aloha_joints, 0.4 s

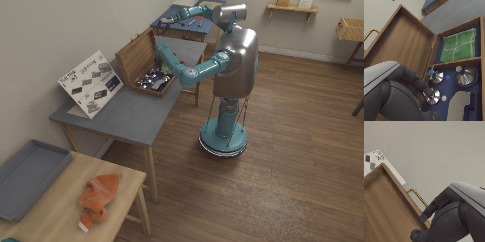R joints 122 26 -91 97 59 -46 56, 618 24 1144, 42 29 -86, 71 49 51, 6, tips 15 31 124, 16 60 124, 6 43 74. L joints 112 74 -86 111 100 -64 -7, 503 296 1013, 3 2 -100, -72 69 -1, 26, tips 15 -26 124, 24 -67 125, 6 -68 125. Torso joints 226. Base. Camera -145 1516 1824, 26 -67 -69, -93 -37 1
[1.948, 1.289, -1.495, 1.941, 1.744, -1.123, -0.114, 0.27, 0.015, -0.026, 0.124, 0.024, -0.067, 0.125, 0.006, -0.068, 0.125, 2.126, 0.459, -1.585, 1.690, 1.021, -0.797, 0.977, 0.06, 0.015, 0.031, 0.124, 0.016, 0.060, 0.124, 0.006, 0.043, 0.074, 0.226, 0.000, 0.000, 0.000]

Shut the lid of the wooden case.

[1.924, 1.435, -1.469, 1.909, 1.737, -1.149, -0.134, 0.28, 0.015, -0.026, 0.124, 0.024, -0.067, 0.125, 0.006, -0.067, 0.125, 2.101, 0.274, -1.574, 1.468, 0.878, -0.841, 1.076, 0.04, 0.016, 0.031, 0.124, 0.015, 0.062, 0.125, 0.006, 0.043, 0.074, 0.226, 0.000, 0.000, 0.000]
